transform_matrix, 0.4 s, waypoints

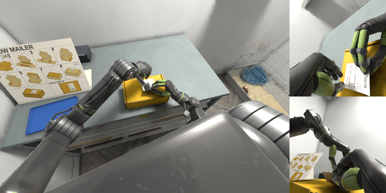R 379 -207 109, 56 77 -30, 51 -3 86, 0, tips 15 42 124, 21 55 125, 4 51 124, -12 50 121, -27 50 109. L 455 -191 122, 24 -4 -97, -38 92 -13, 10, tips 15 -34 124, 21 -59 126, 4 -60 126, -12 -60 122, -28 -62 109. Base. Head -24 59. Camera 83 -30 602, 47 -21 -86, -41 -91 0
right matrix: -0.655 0.508 0.559 0.379 0.636 -0.029 0.771 -0.207 0.408 0.861 -0.304 0.109; gripper: 0.000; thumb: 0.015 0.042 0.124; index: 0.021 0.055 0.125; middle: 0.004 0.051 0.124; ring: -0.012 0.050 0.121; little: -0.027 0.050 0.109
left matrix: -0.894 -0.379 0.237 0.455 -0.400 0.915 -0.045 -0.191 -0.200 -0.135 -0.971 0.122; gripper: 0.010; thumb: 0.015 -0.034 0.124; index: 0.021 -0.059 0.126; middle: 0.004 -0.060 0.126; ring: -0.012 -0.060 0.122; little: -0.028 -0.062 0.109
base: 0.000 0.000 0.000
head: -0.418 1.029

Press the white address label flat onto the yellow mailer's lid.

right matrix: -0.655 0.507 0.560 0.379 0.637 -0.028 0.771 -0.207 0.406 0.861 -0.305 0.109; thumb: 0.016 0.052 0.121; index: 0.020 0.050 0.123; middle: 0.004 0.046 0.121
left matrix: -0.896 -0.378 0.232 0.451 -0.398 0.916 -0.045 -0.212 -0.196 -0.133 -0.972 0.093; thumb: 0.015 -0.034 0.125; middle: 0.004 -0.059 0.125
